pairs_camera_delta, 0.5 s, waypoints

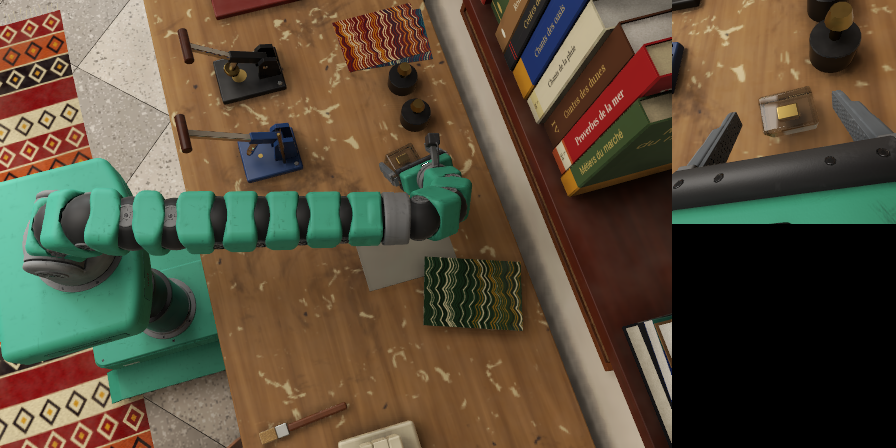R 158 -148 1330, -31 -42 85, 90 -41 13, 104. Camera 1300, 0 -29 -96

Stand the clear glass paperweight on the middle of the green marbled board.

position x=-10 y=-7 z=+48 rotation rx=+0.3 ry=-0.3 rz=-0.2
